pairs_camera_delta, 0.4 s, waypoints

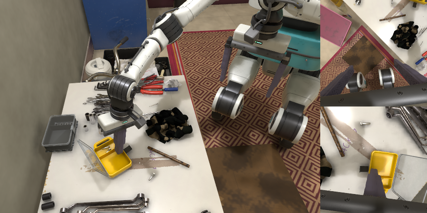R -141 146 800, -15 76 63, -80 29 -53, 0. L 253 -67 695, 1 69 72, -86 -37 36, 128. Camera 707, -1 -69 -72

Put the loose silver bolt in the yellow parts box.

R: position x=+21 y=-14 z=+18 rotation rx=+0.0 ry=+0.0 rz=-0.1 grip=+1
